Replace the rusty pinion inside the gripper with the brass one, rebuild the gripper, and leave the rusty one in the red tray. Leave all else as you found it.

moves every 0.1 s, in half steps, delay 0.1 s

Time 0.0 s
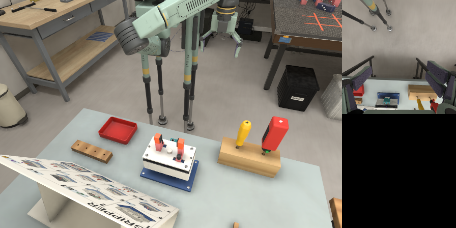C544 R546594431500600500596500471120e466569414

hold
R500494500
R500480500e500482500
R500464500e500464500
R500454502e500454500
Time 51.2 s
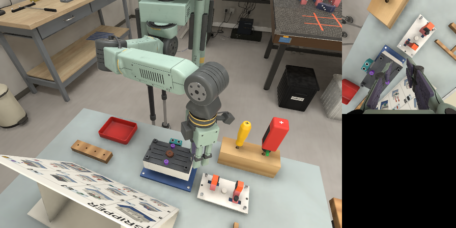C544 R515618329500600500533500406036e453573391

R446496522502462500500
R446504522502462500500
R446508520502462500500
R446510520500464500500
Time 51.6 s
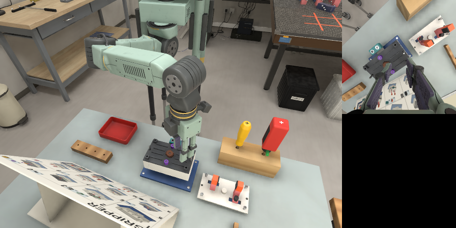C544 R504618334500600500557500418036e443574396

R451508519500466500500
R463506515502474500500
R479504509502484500500
R490502503
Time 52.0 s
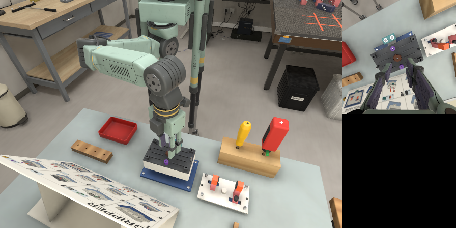C544 R495619337501600500574500432036e434576401

hold
R500500500
hold
hold
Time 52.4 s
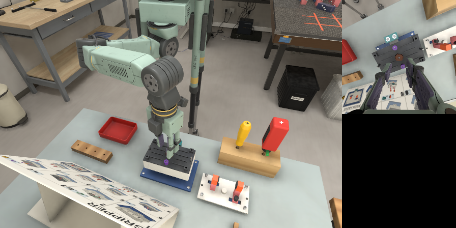C544 R494620338500600500575500433036e433577402

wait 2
R502506502
R506514506
R509526509
R511532511
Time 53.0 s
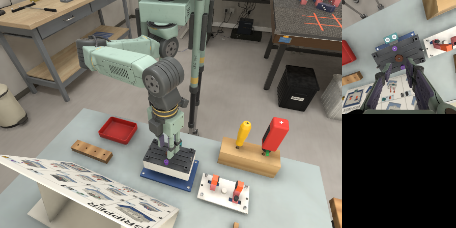C544 R495621338500600500574500433036e433577402

R507534509
R504530506
R500520502
R500512500
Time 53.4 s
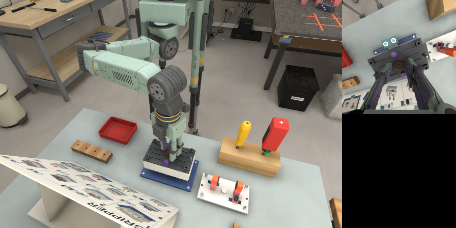C544 R496627340500600500574500433036e432580402

R500506500
R500504500
hold
R500500500500500502476
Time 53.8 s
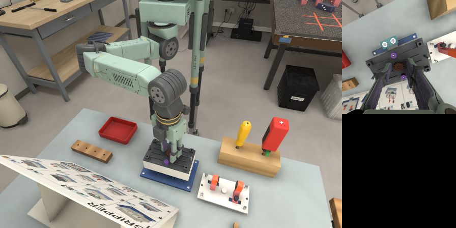C544 R497629340500600500574500433036e432581402

hold
hold
hold
hold
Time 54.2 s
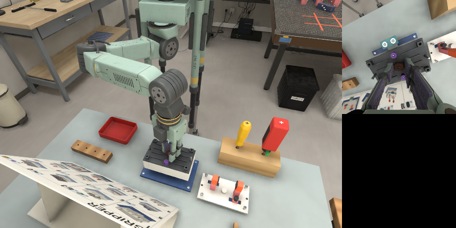C544 R497629340499600500574500433023e432581402

hold
hold
hold
hold
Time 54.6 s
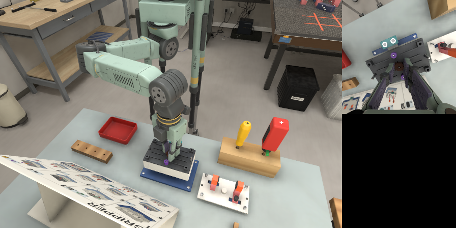C544 R497629340499600500574500433021e432581402

hold
R500494500
R498486500
R496470504
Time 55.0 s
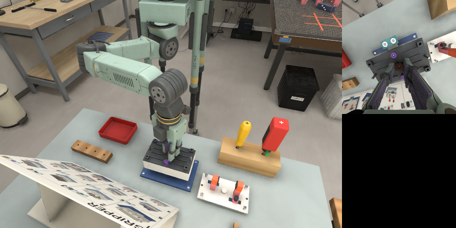C544 R496628340500600500574500433021e432581402

R487458511
R468452526
R445458544
R428472557
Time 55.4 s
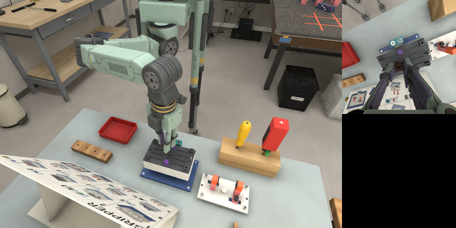C544 R492620344499600500574500433021e430577405

R417488565
R413508568
R413522570e436514592
R415534568e445496600
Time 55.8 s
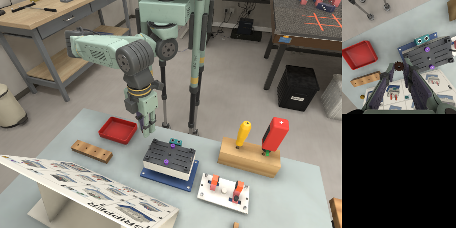C544 R475619357500600499574500433021e417577420

R417542568e451498605
R419546569e455518601
R421550569e459538597
R425548565e467536594
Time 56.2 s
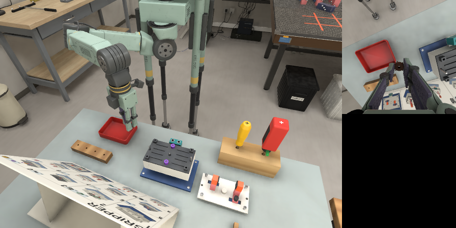C544 R458627371500600499574500433021e406579441

R430546561
R447534544
R466522530
R485510513
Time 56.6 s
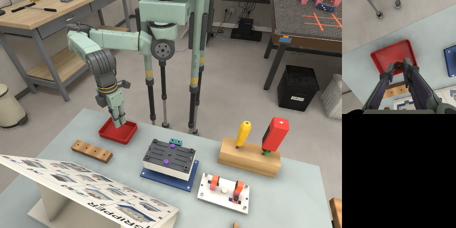C544 R445636382500600500574500433021e401586459

hold
hold
hold
hold
R500512500
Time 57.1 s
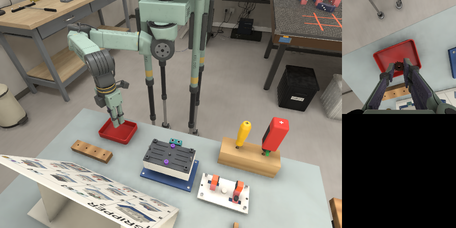C544 R444637383500600500574500433021e401587461

R500528500
R500546500
R500556500
R500548500
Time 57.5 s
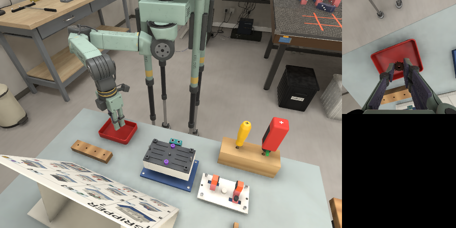C544 R444642383500600500574500433021e400589461

R500532500
R500520500
R500514500
hold
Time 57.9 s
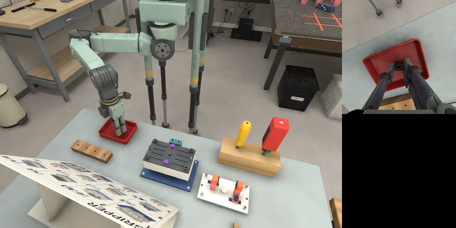C544 R444650383500600500574500433021e400593461

hold
R500502500500500500510
hold
hold
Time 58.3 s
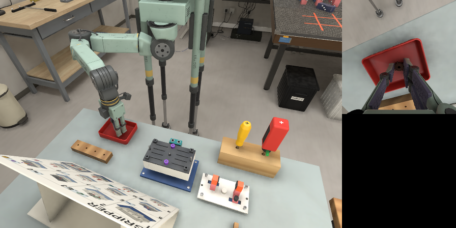C544 R444650383499600500574500433022e400593461

hold
hold
hold
R500486500500500500504
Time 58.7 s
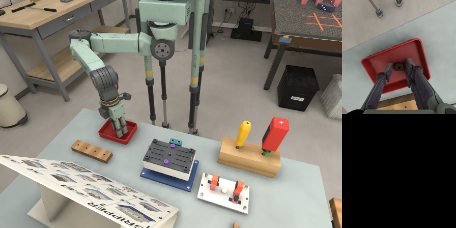C544 R444650383499600500574500433032e400594461

R496470498
R479452487
R458446473
R433454457
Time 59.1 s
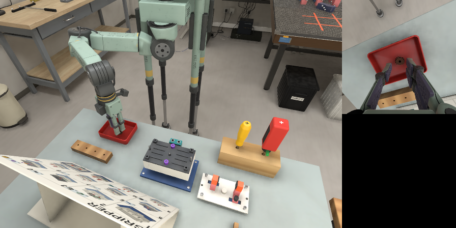C544 R441643381499600500574500433036e400591461

R415468446
R404478439
R404486437
R402494437
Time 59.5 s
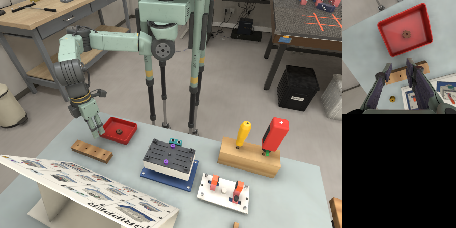C544 R424637370500600500574500433036e401588457

R400500437
R400504435
R404508431
R413514426498498502500
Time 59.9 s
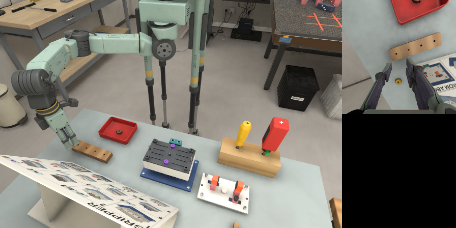C544 R404636357501600501574500433036e403588447

R425516427
R444514440
R465510459
R483506481
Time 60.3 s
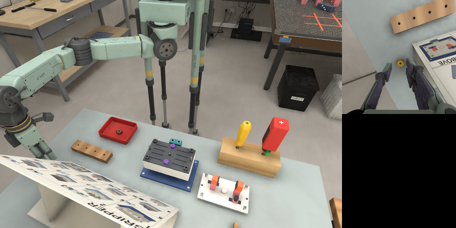C544 R390639343501600501575500434036e408590432

R495504492
hold
hold
hold
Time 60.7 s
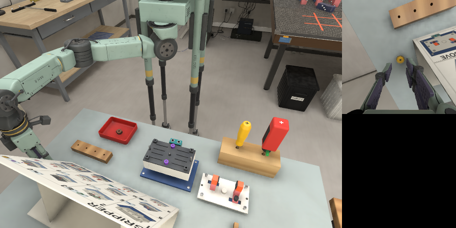C544 R389640342500600500575500434036e409590429

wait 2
R502508500500502500500
R502518500
R504532498
R506540498500502500500
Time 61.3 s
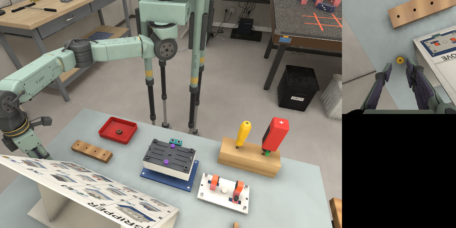C544 R389641342500600500574500433036e409591430

R506540498
R502534500
R500524500
R500516500
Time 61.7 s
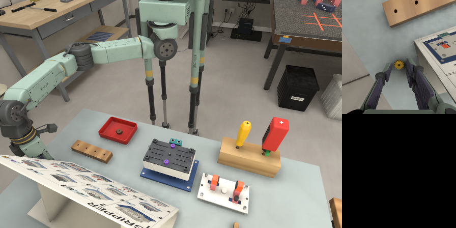C544 R390649342500600500574500433036e408594430

hold
R500502500
R500500500500500500476
hold
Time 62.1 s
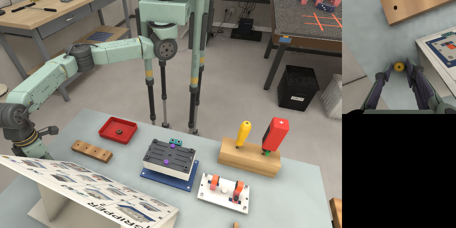C544 R390651342500600500574500433036e408595430

hold
hold
hold
hold
